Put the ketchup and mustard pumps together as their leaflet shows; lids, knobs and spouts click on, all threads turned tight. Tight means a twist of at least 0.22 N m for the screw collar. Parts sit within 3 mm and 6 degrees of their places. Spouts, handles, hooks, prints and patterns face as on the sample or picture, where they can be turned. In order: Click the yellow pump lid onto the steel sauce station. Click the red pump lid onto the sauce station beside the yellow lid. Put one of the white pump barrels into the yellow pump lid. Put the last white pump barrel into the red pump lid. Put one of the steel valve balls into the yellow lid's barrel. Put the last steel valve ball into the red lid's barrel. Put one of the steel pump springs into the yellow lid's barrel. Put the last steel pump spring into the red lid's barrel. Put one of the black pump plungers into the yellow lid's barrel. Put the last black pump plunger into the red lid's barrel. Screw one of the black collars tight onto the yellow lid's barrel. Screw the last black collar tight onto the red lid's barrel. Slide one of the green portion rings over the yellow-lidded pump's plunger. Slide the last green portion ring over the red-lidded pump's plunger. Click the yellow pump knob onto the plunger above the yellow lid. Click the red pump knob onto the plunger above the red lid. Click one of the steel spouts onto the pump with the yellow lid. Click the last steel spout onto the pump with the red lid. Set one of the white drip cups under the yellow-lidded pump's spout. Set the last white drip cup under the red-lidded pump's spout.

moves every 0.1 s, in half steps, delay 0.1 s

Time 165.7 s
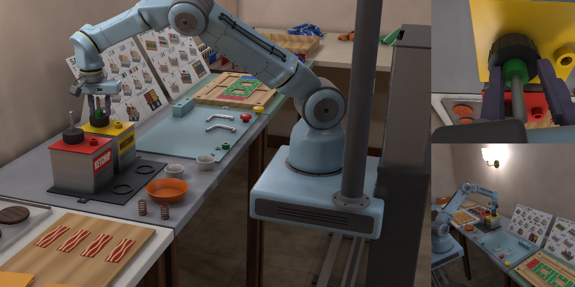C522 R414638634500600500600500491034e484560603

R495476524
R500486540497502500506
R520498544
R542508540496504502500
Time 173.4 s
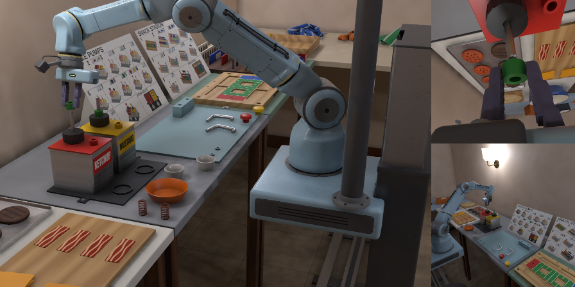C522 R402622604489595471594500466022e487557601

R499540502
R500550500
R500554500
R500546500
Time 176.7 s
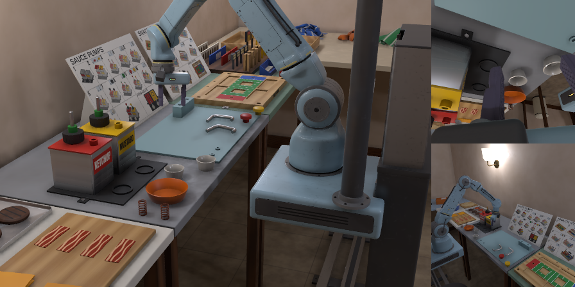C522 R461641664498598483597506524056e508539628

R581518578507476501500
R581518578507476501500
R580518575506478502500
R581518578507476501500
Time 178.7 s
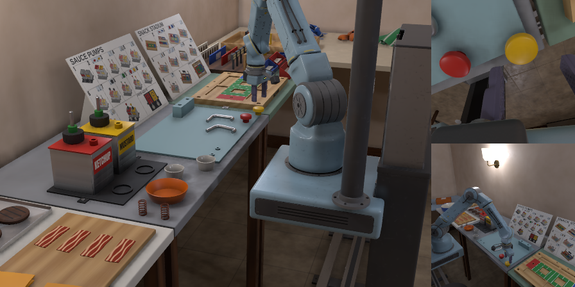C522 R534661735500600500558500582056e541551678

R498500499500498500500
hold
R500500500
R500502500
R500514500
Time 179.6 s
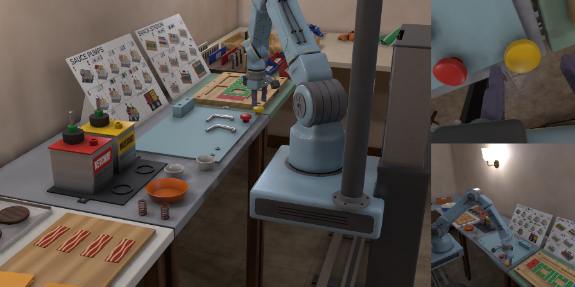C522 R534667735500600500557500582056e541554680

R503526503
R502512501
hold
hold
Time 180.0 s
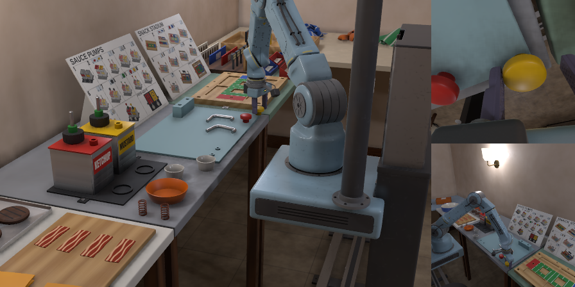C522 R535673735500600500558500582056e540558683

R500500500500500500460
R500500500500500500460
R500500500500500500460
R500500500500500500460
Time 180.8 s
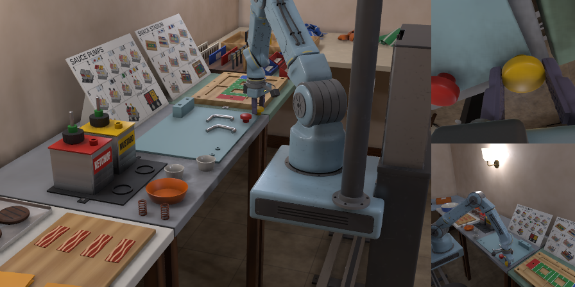C522 R534673735500600500558500582038e540558683

R489472491
R468464472
R447464454
R434464442
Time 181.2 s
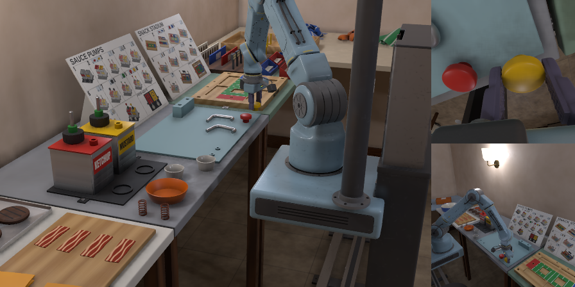C522 R530667731500600500558500581038e538554679

R426466436
R423468433e457470439
R421468432e459472438
R423466433e463472439
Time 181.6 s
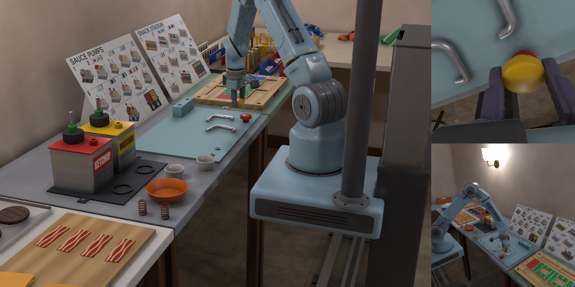C522 R514659717500600501558499581038e530546667

R423466436e467474440
R423468433e470478443
R423468433e473480442
R423466436e475482444
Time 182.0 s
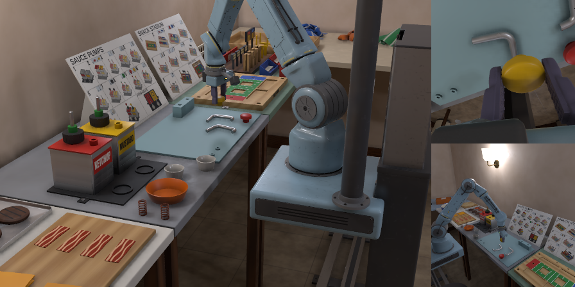C522 R497652702501600500558499581038e523541654

R423466433e478486443
R424466434e481488446
R423466433
R422466435
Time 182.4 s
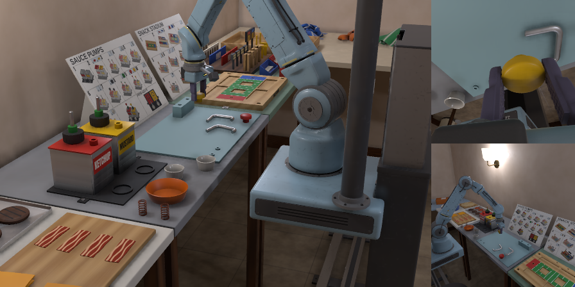C522 R481645688500600501558499581038e518538642

R420466433
R423468433
R424468434
R423466433
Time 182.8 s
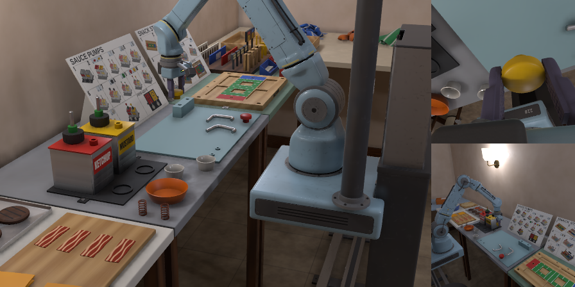C522 R464637673500600500558499581038e514536632

R423466433
R424468434
R423468436
R422466435
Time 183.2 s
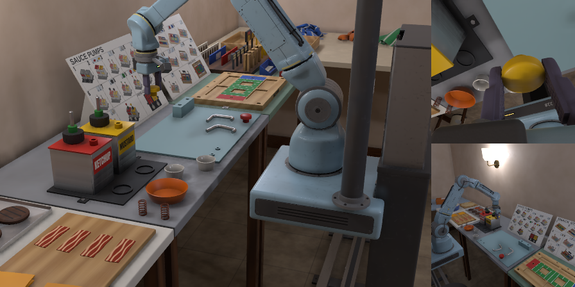C522 R447630659500600500558499582038e509537624

R423466433
R423466433
R424466434
R424466434
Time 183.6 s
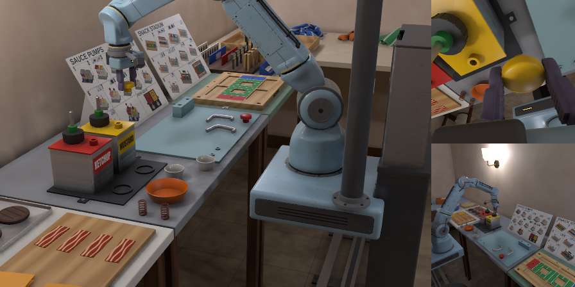C522 R433624646501600500558499582038e503541617

R428470437
R438478446
R453490459
R474506478
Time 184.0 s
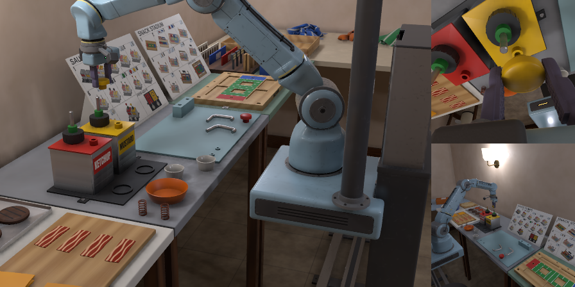C522 R416617632501600500558499582038e495548612

R491518492
R497514500
hold
hold
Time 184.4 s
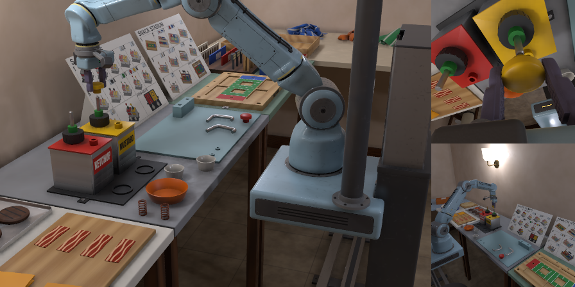C522 R414619630500600500558500582038e492551611

hold
R502510501
R500522503
R500526503
R500524500
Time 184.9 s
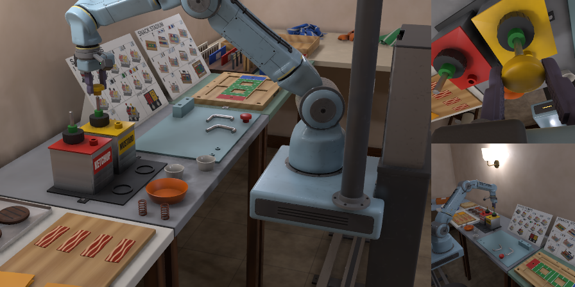C522 R414622630500600500558500582038e491551611

R501520498
R501518498
R500518500
R500524500
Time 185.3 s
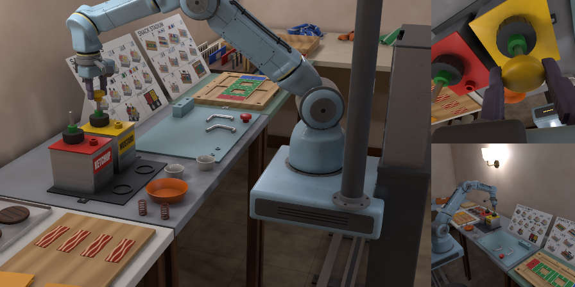C522 R414625630500600501558500582038e491552611

R500530500
R500536500
hold
hold
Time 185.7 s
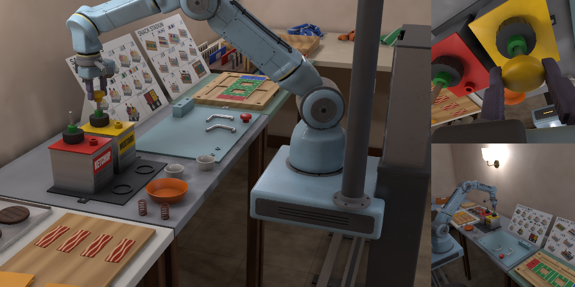C522 R414626630500600502558499582038e491552611

R500518497
R500506497496500499511
R500502500
hold
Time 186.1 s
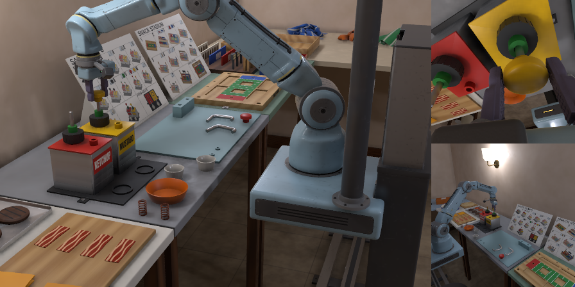C522 R414626630500600500558499582047e491552611

hold
R498496499
R500480497
R500464497
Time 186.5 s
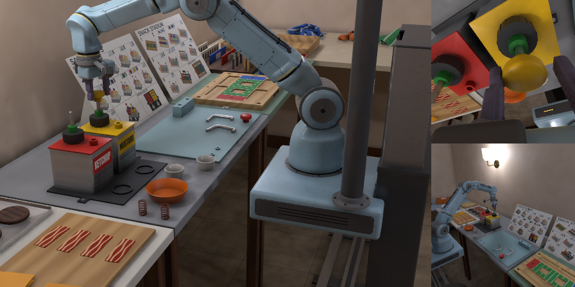C522 R414625630500600500558500582049e491552611

R506456502
R515460510500500500506
R532476525
R548496536
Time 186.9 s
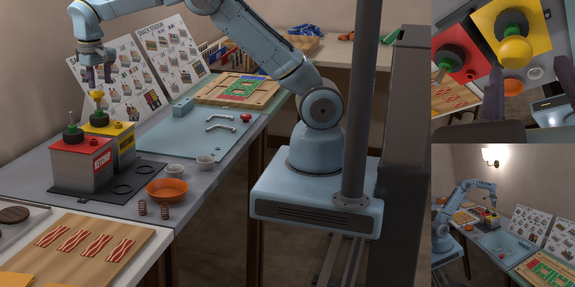C522 R416616631500600500558500582053e493549612

R563516549
R574526559e541466514
R582532564
R582532564
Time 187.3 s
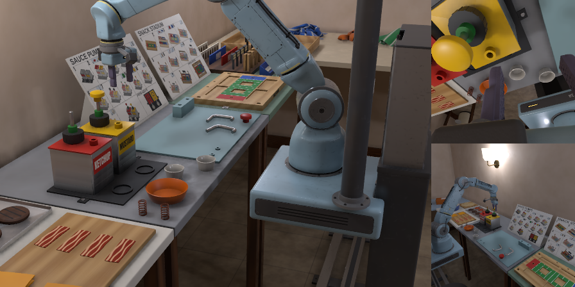C522 R430620643500600500558500582055e502542615

R582530564
R581530562
R581530562
R580530564
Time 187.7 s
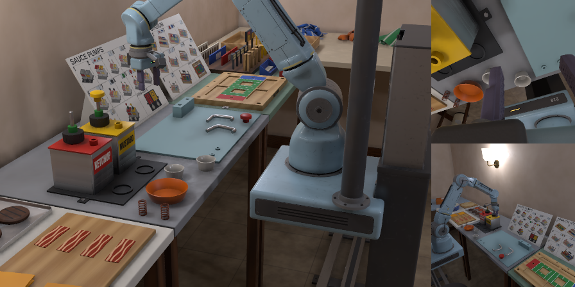C522 R448627656500600500558500582055e510536620

R581530565
R581530562
R581530562
R582530564
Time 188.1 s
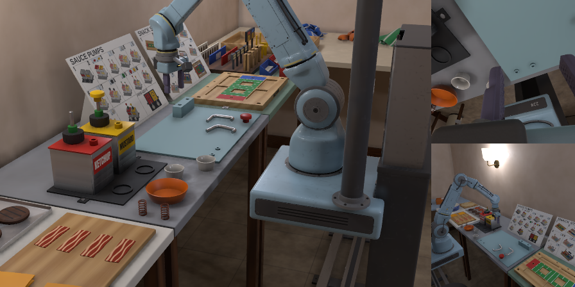C522 R466633670500600500558500582055e516534627

R582530564
R582530564
R581530565
R580530564
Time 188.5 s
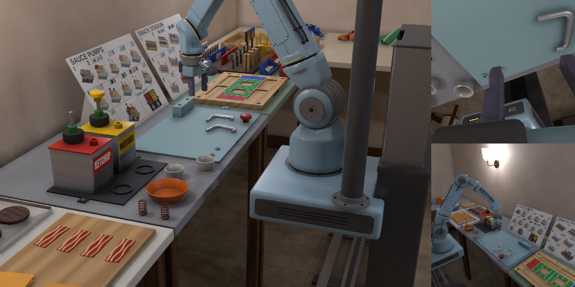C522 R484640684500600500558500582055e521533635

R581530562
R581532562
R580532564
R580530564
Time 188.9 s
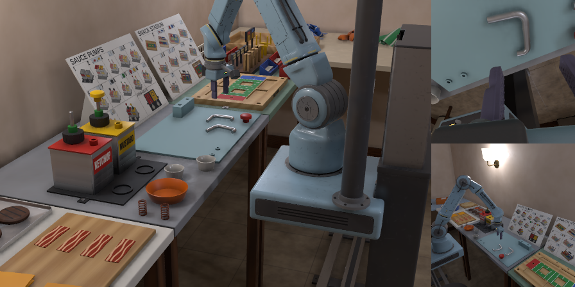C522 R501647698500600500558500582055e526535646

R580528564
R575530560
R562536548
R543542532
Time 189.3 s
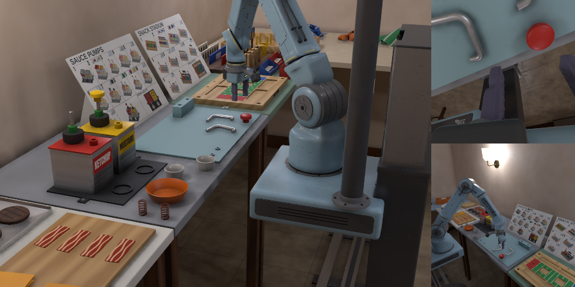C522 R518653712500600500558500582055e531539658

R524542518
R511534509
R503520503
hold
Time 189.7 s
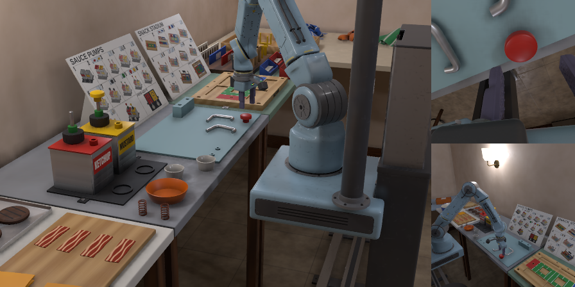C522 R522661715500600500558500582055e533544666

hold
hold
R497512500
R497526500
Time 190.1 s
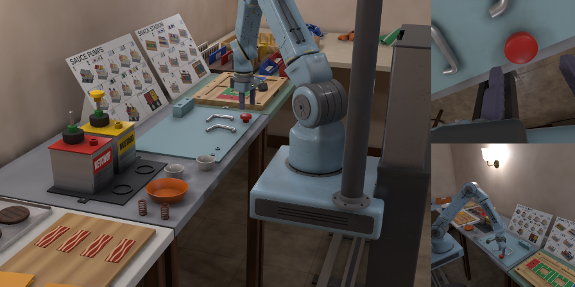C522 R522662715500600500558500582055e533545667

R499540502
R500544503
R500538503
R500526503
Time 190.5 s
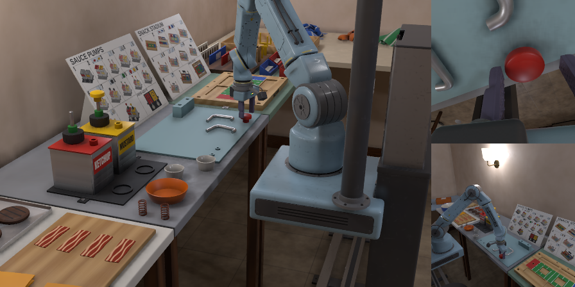C522 R522670715500600500558500582055e531549671

hold
R500504500
hold
R500500500500500500460
R500500500500500500460
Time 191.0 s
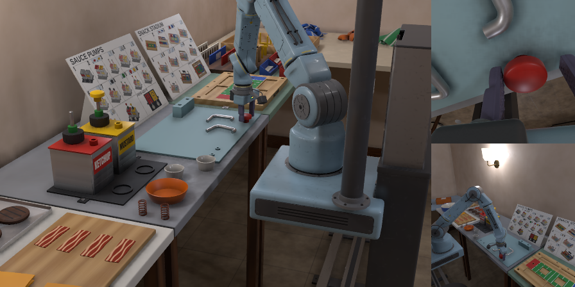C522 R522673716500600500558500582055e531552673

R500500500500500500460
R500500500500500500460
R500500500500500500490
R500500500500500500490
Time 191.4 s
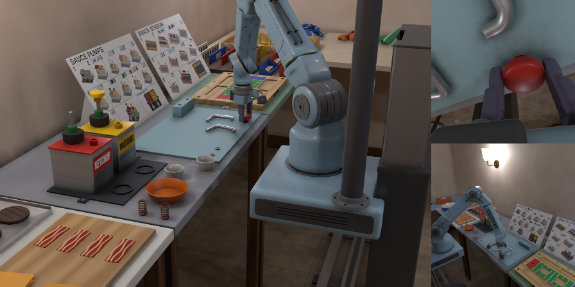C522 R522673716500600500558500582039e531552673

R500500500500500500490
hold
R497490497
R495476493
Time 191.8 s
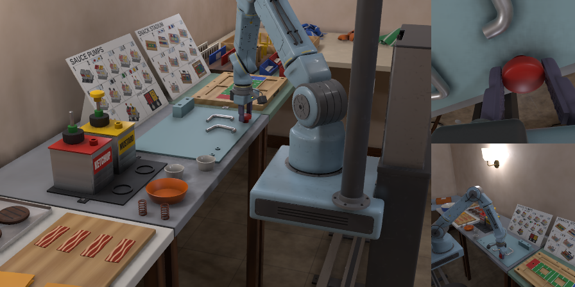C522 R522673716500600500558500582038e531552673

R480464477500498500500
R456462456500496500500
R437462438500494500500
R428462430500492500500
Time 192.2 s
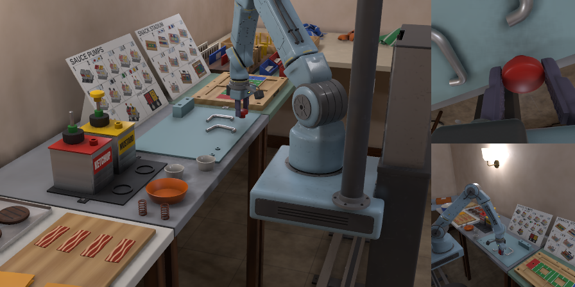C522 R517666711500600500557500582037e529546667

R427464426500490500500
R424464423500490500500
R422464425500490500500
R425464424497490500500e474480432
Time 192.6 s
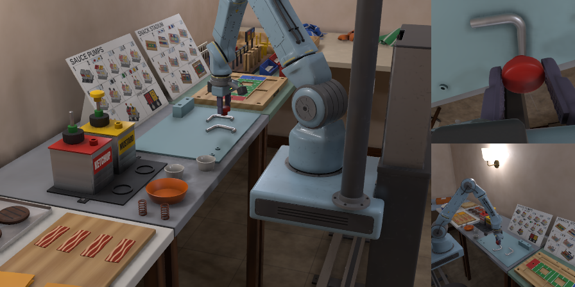C522 R501658695500600501551499586037e523540652

R425464424497490500500
R424464426500490500500
R425464427500490500500
R422462425500488500500
